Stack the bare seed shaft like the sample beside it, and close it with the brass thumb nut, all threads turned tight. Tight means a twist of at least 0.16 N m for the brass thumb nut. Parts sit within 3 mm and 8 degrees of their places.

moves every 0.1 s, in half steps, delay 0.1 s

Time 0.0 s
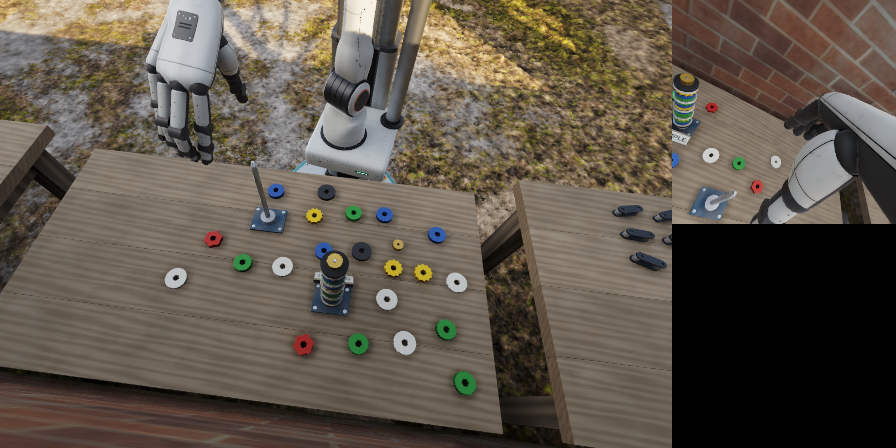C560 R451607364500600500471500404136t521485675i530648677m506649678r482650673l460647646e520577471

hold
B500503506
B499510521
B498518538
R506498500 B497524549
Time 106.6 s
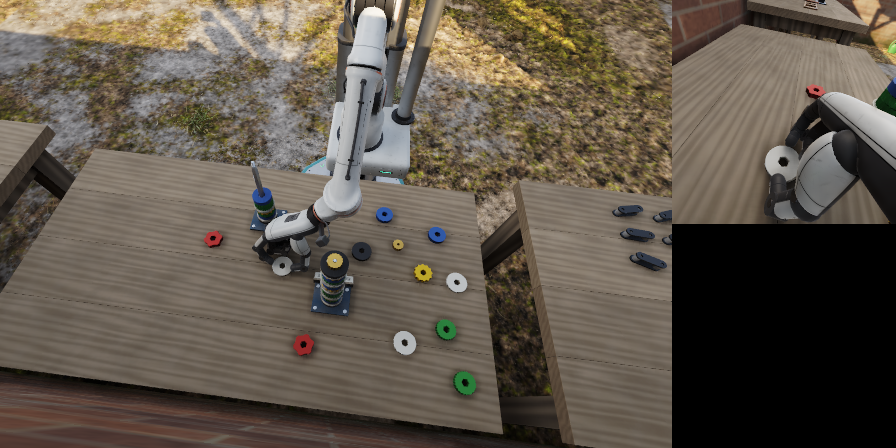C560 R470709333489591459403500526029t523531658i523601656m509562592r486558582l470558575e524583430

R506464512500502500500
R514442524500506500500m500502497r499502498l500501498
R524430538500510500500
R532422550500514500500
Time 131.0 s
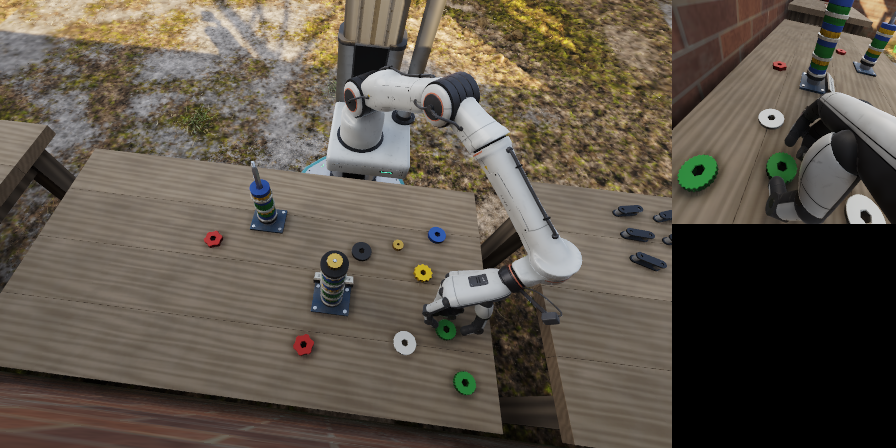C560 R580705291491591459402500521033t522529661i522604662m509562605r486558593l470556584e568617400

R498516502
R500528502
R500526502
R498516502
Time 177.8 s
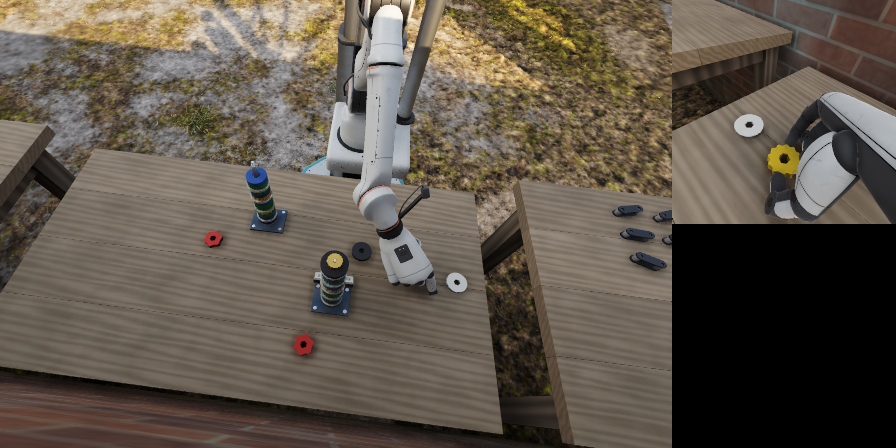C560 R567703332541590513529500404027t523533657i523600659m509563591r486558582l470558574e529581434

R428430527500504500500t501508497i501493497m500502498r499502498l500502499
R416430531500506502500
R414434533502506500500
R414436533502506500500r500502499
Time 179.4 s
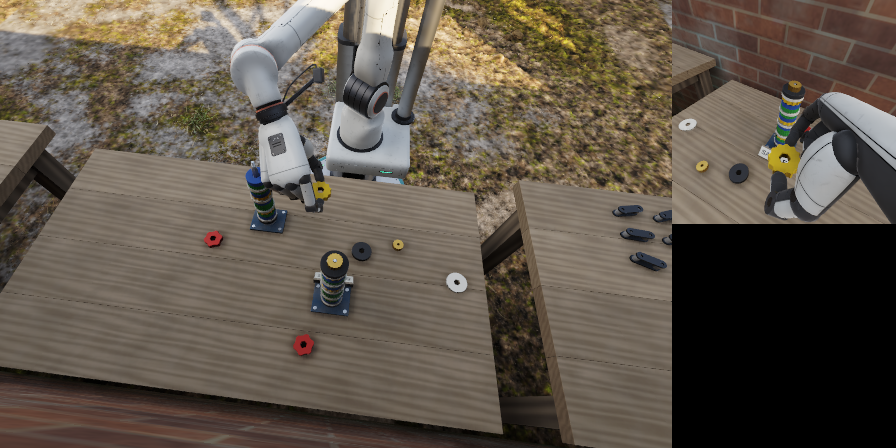C560 R493647358543590499499499400028t523533656i523600658m509565589r486561579l469560572e532576466

R412444535502514502500
R406454537502516502500
R402464537502516500500
R400478537502518500500
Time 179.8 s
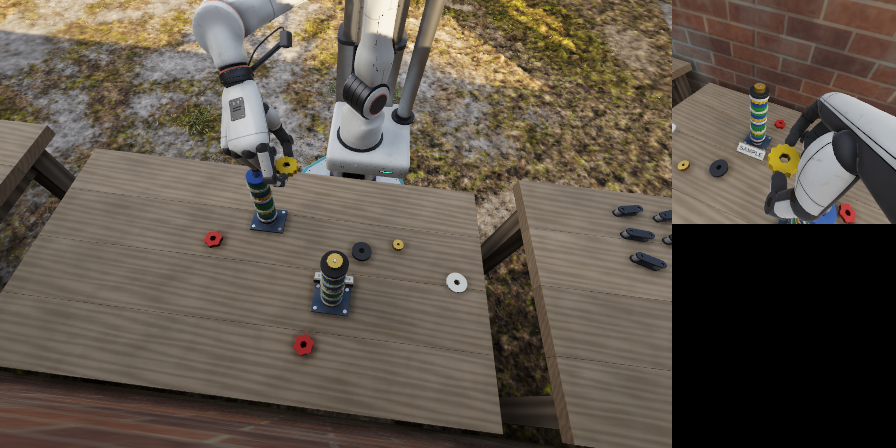C560 R473637366542590494487499401028t523533656i523600658m509565589r486561579l469560572e530576463

R406494535502518500500
R432512527502512500500
R456524516500508500500
R480518506500504502500
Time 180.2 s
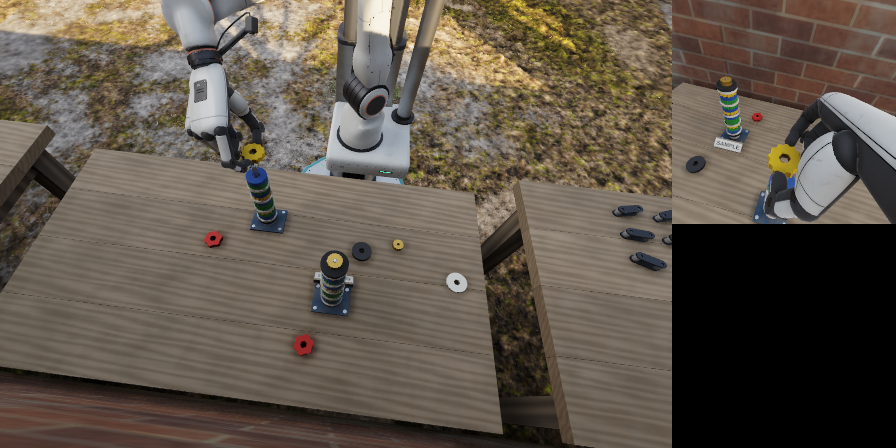C560 R457639372542590490477500403028t523533656i523600658m509565589r486561579l469560572e524577461

hold
hold
hold
hold
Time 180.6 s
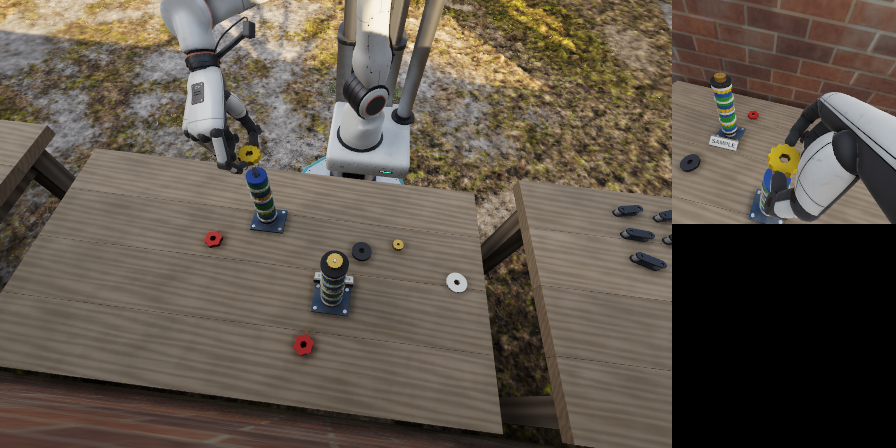C560 R457639372541591490477500403028t523533656i523600658m509565589r486561579l469560572e524577461

R502500500
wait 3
R504510502500510500500
R506522502500518500500
R504526502500512500500
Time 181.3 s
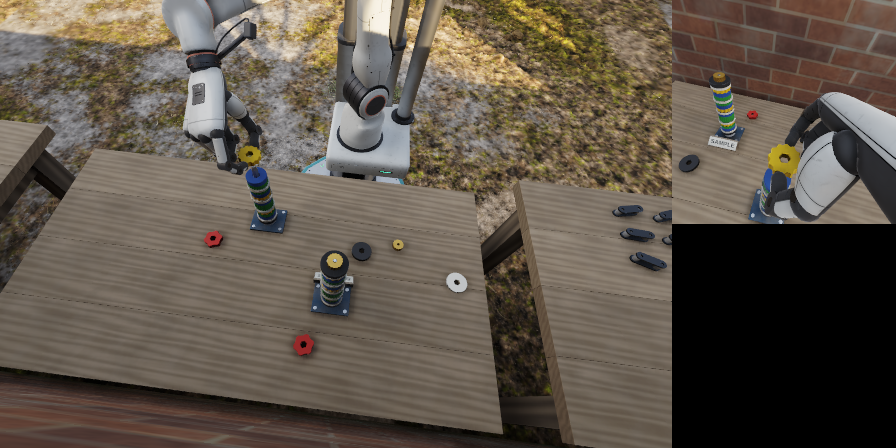C560 R457642372541590487470500405028t523533656i523600658m509565589r486561579l469560572e527576462

R502526502
R500526502
R500526500
R500526500
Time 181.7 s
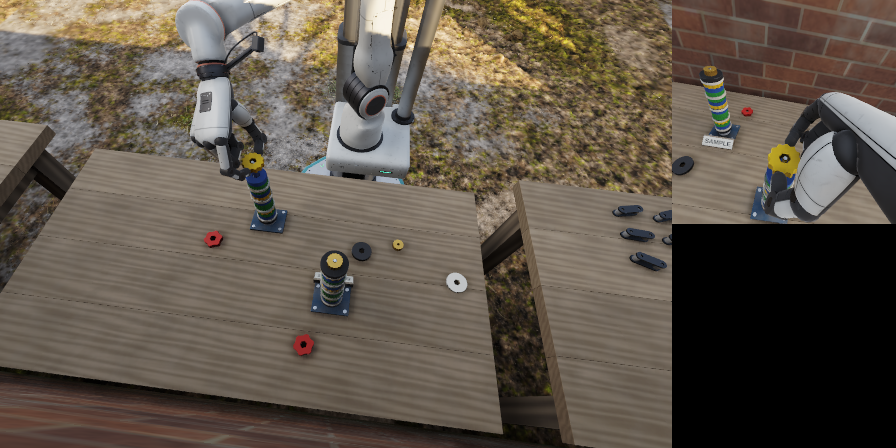C560 R457647372541590487469500405028t523533656i523600658m509565589r486561579l469560572e527576462

R502524500
R500514502
R500504502
R502498500500502500500
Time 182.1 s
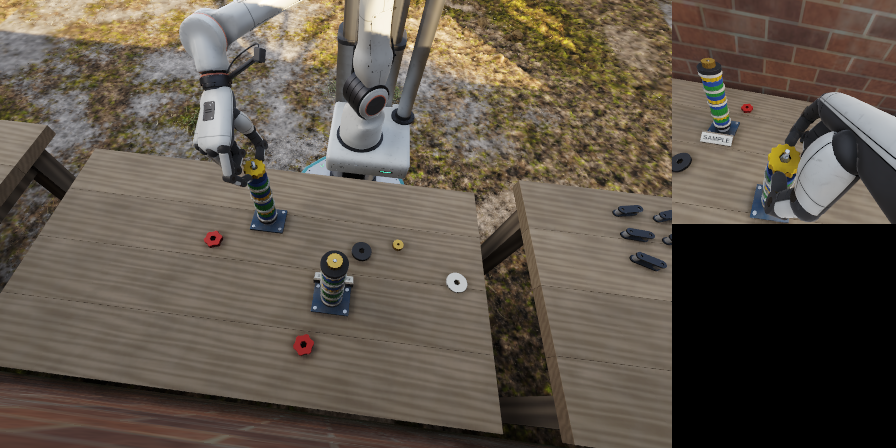C560 R457651372541590487469500405028t523533656i523600658m509565589r486561579l469560572e527576462

R502498500
hold
R500500502
R500506502
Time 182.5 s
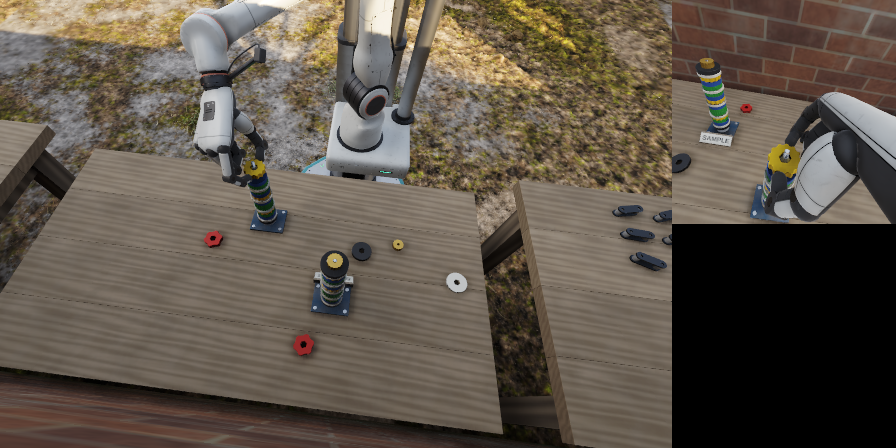C560 R457651372541590487468500405028t523533656i523600658m509565589r486561579l469560572e527576462

R502514500
R502518500
R500516502
R500510502
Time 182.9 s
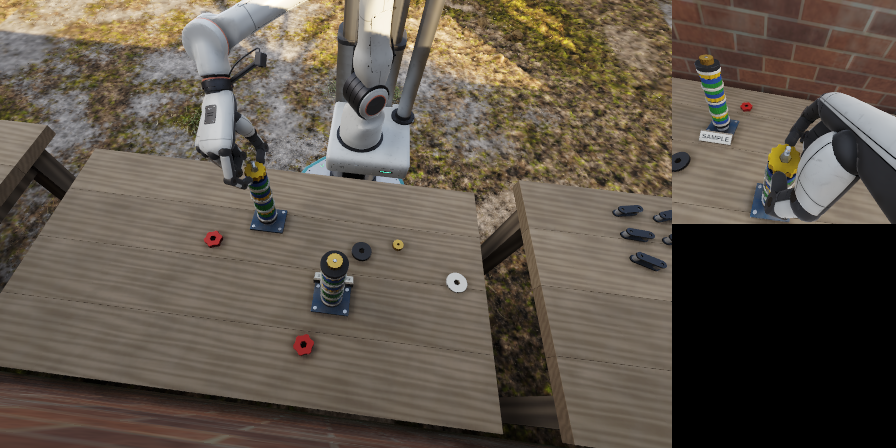C560 R457654372541590487468500405028t523533656i523600658m509565589r486561579l469560572e526576462

Rt502507499
hold
hold
Rt500504499i500496499
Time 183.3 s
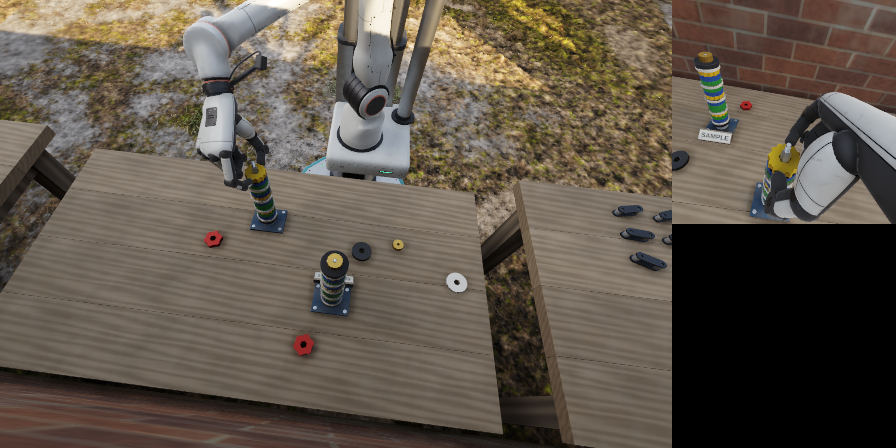C560 R457655372541590486468500405028t524533657i523600658m509565589r486561579l469560572e526576462

R496496502t499500500i500499500
R480482508500502500500t499499502i500501502
R468466514500506500500t497499503i499501504
R484448510500512500500t498499503
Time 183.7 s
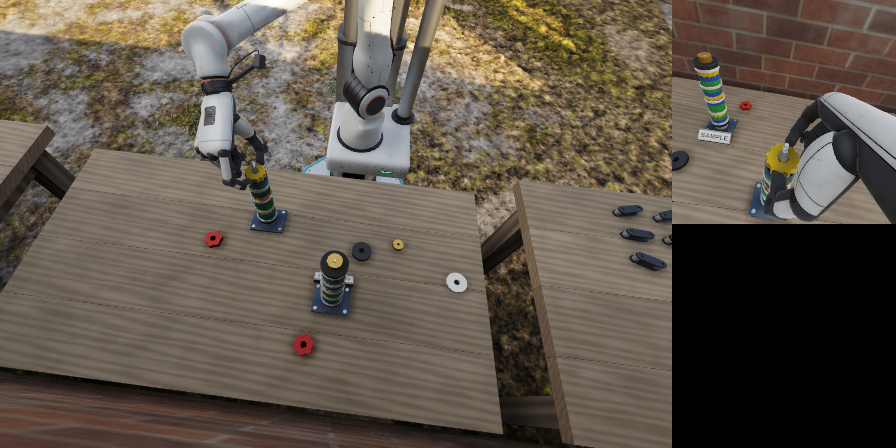C560 R453652373540590486466500406029t523532658i523602660m509565589r486561579l469560572e525577461

R514438500500518500500t498498502i500502502m500498507r500497504l500500503
R550436484500524502500t499497502i500502500m500499508r500497509l501497507
R576446471500526502500i500502500m500499508r500499507l502495506
R590466457500524500500t500498501m500500508r500499504l501497506
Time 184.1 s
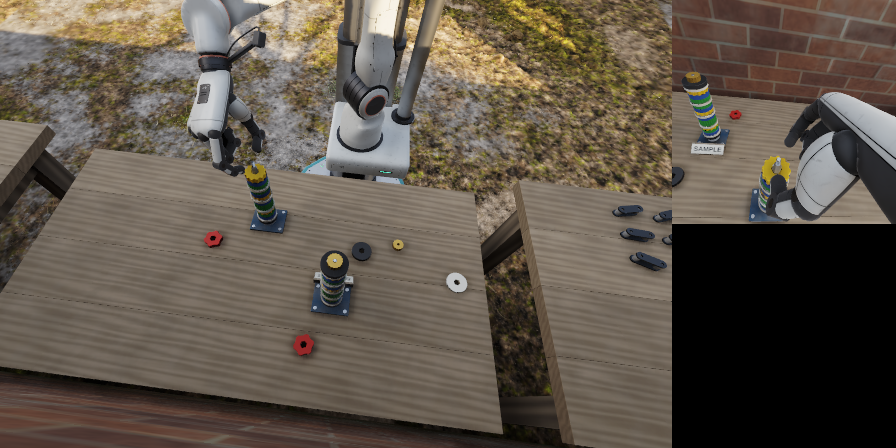C560 R459640371538590480453500412032t521530661i522604662m509563595r486558586l469558577e539577469

R592488449500520500500t501499500m500499507r500500503l500500504
R590510445500514500500m500499507l500501504
R590522443498512500500r500500503l500500503
R588530443498510500500r500500503
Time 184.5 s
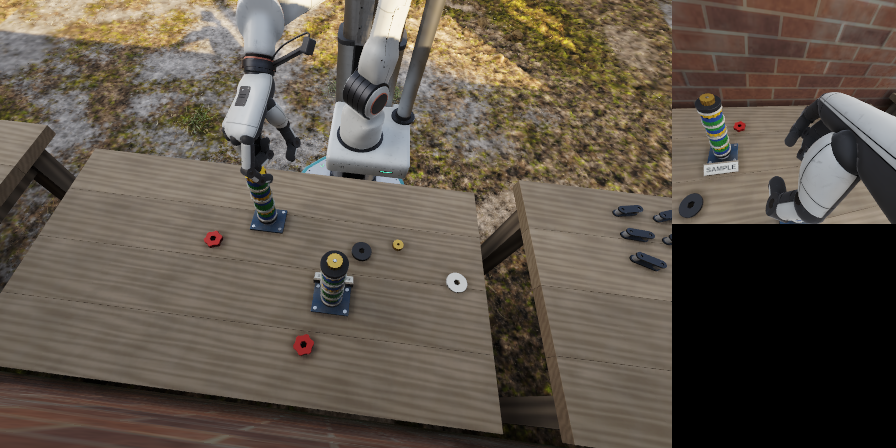C560 R479639359534591476441500419033t522529661i522604662m509562604r486558590l469556583e545579480

R588532447498506500500r500500503l501499501
R588534449498504498500r500500503l501500501
R592536451r500499502
R592536457
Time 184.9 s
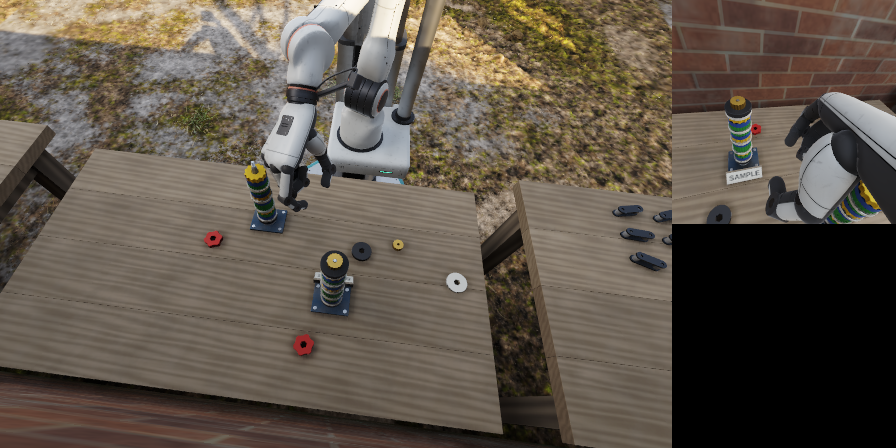C560 R502647346533591473437500422033t522528661i522604662m509562605r486557594l470556585e540580485

R594534459500500500500
R596534461
R596532465500498498500
R598532469498496498500
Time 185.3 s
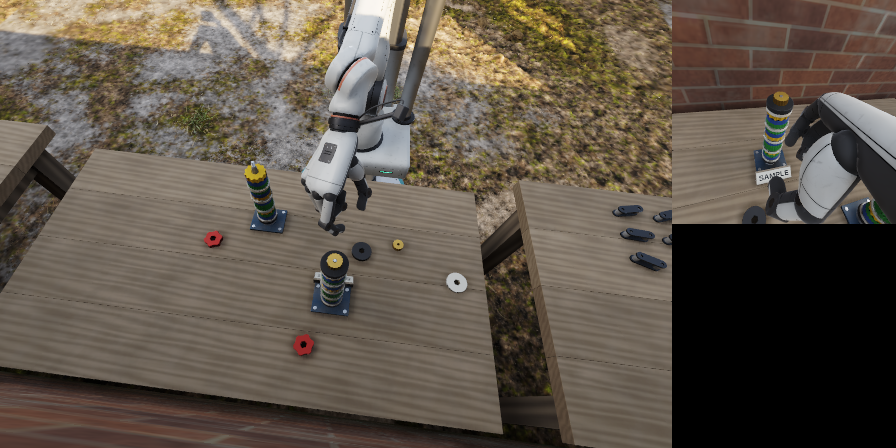C560 R520654338532591474437500422033t522528661i522604662m509562605r486557594l470556585e533579484

R600532469
R600534471500496498500
R598536475
R598538477500498498500
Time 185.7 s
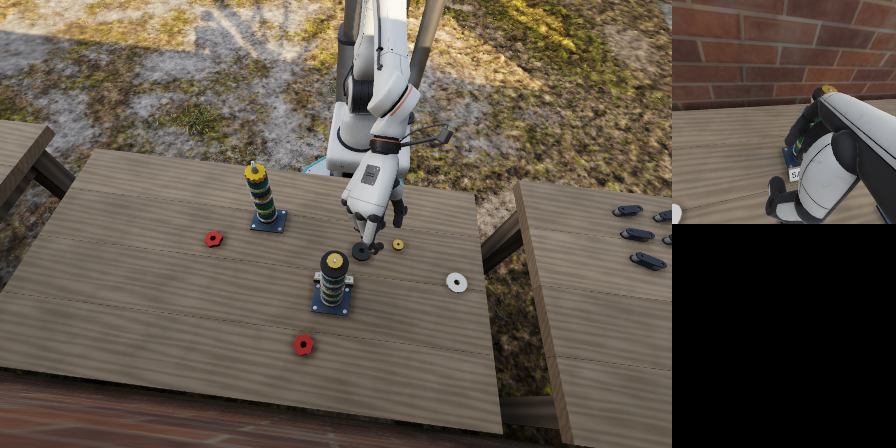C560 R542661331533591474439500420033t522528661i522604662m509562605r486557594l470556585e529577476

R598542479
R594546481
R594552485
R590558487
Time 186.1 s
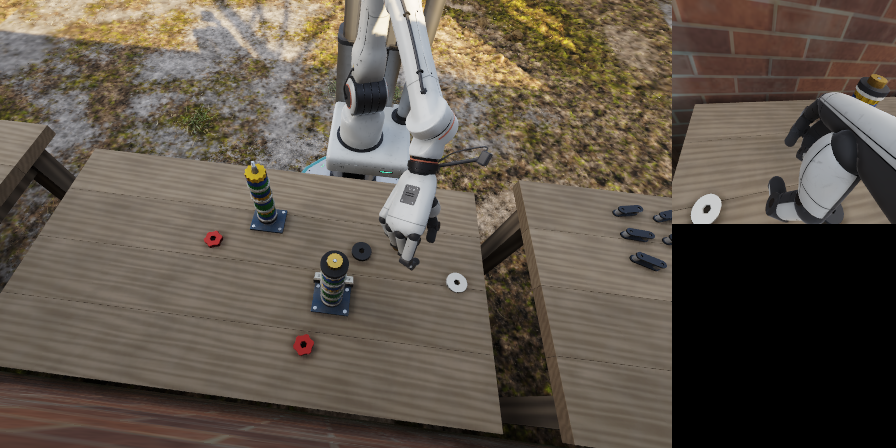C560 R564670327533591475440500420033t522528661i522604662m509562605r486557594l470556585e530576463

R584564489500504498500
R576570491500506498500
R574578493498508498500
R566582495498508498500
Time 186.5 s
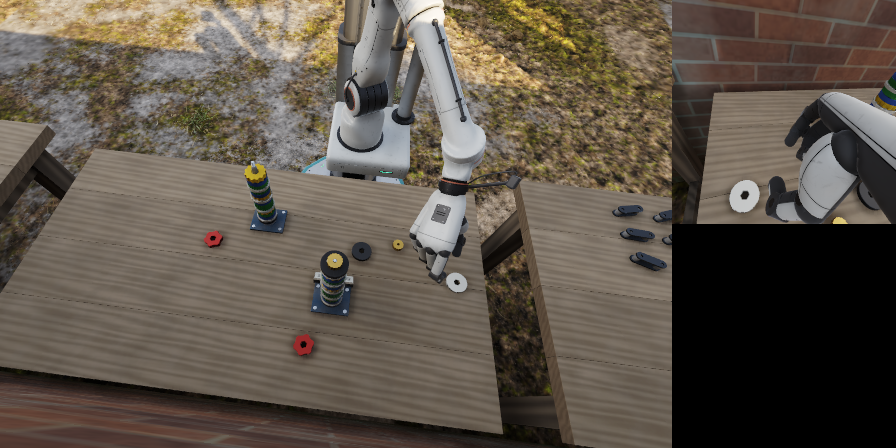C560 R583685324533591474438500422033t522528661i522604662m509562605r486557594l470556585e538578448

R558584499500508498500
R538572500500506498500
R522558500498504498500
R506530502
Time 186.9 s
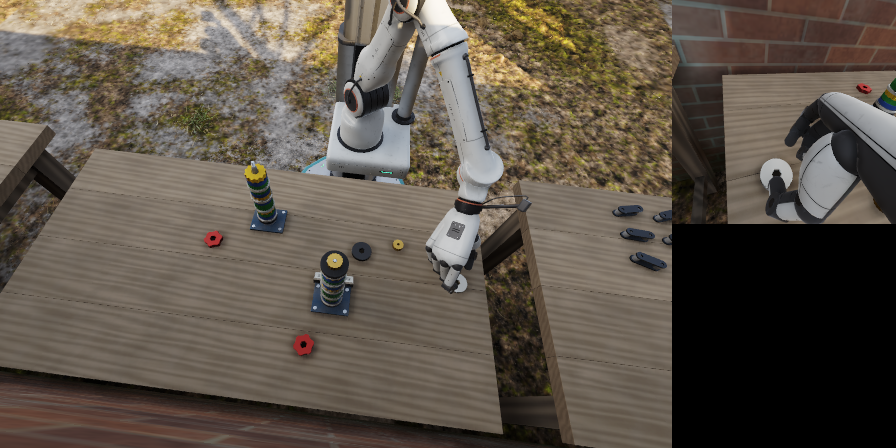C560 R594703323531591472434500425033t522528661i522604662m509562605r486557594l470556585e548583437

hold
hold
hold
hold
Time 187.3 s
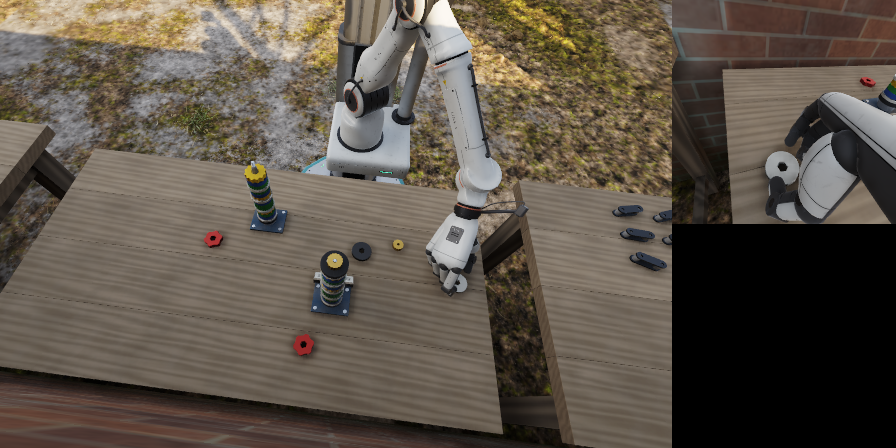C560 R595705324532590471433500426033t522528661i522604662m509562605r486557594l470556585e548583436

hold
hold
R496498502
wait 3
R498512500
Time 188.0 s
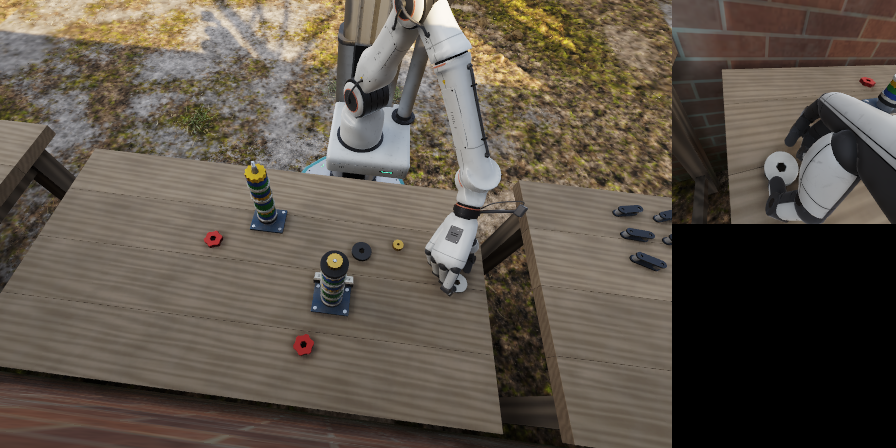C560 R594705324532590471433500426033t522528661i522604662m509562605r486557594l470556585e548583436

R498524500
R498522500
R498512502
R496506502
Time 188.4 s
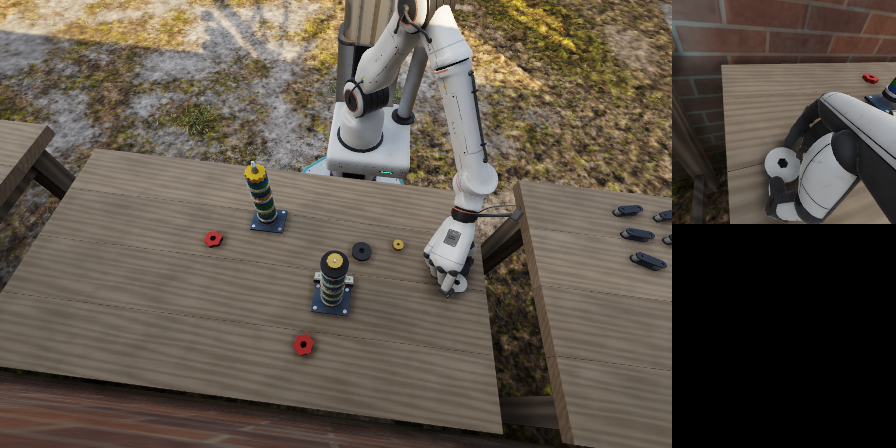C560 R594710323532590471433500426033t522528661i522604662m509562605r486557594l470556585e550584434

hold
hold
hold
Rt501505494i501495494
hold
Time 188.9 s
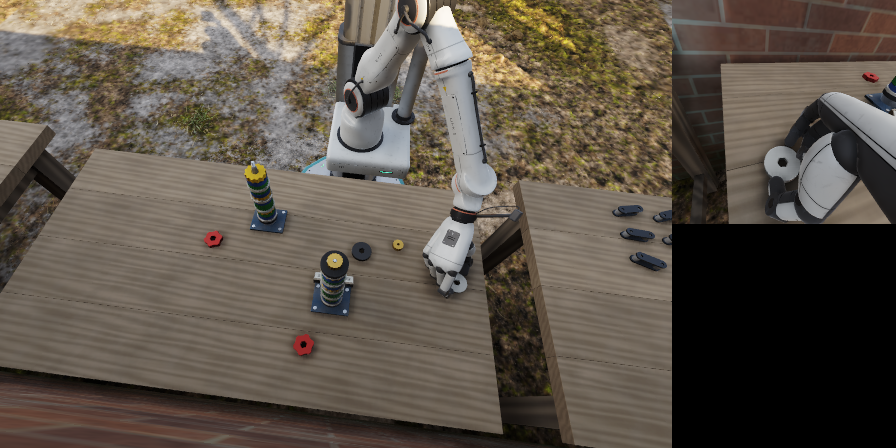C560 R594710324532590471433500426032t522529660i523603661m509562605r486557594l470556585e550584434

hold
Rt499499501i500501500
Rt499501503i500497500m500500499r500500498l500500499
Rt500505502i501493499m500499495r500500496l500500496
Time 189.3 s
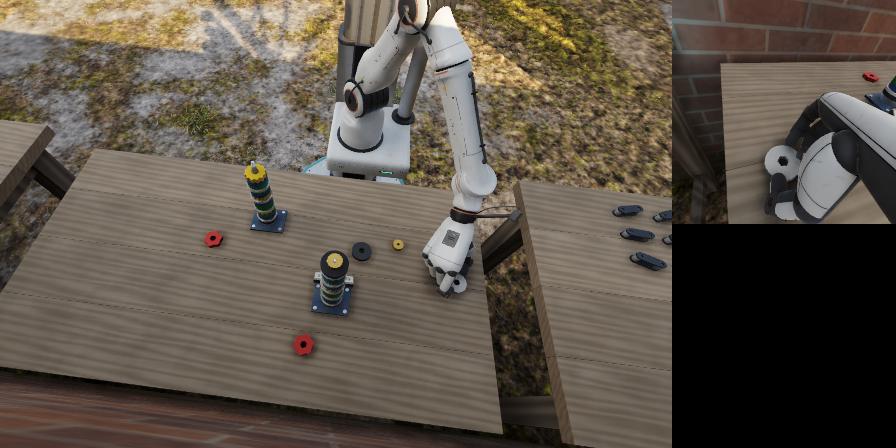C560 R594710324532590471433500426029t522531657i523601657m509562605r486557594l470556584e550584433

Rt501509498i502491496r500500496l501500496
Rm500500495r500500496l501501496
Rm500500495r500500496l501501496
R500498502t500510497i501492497r500500496
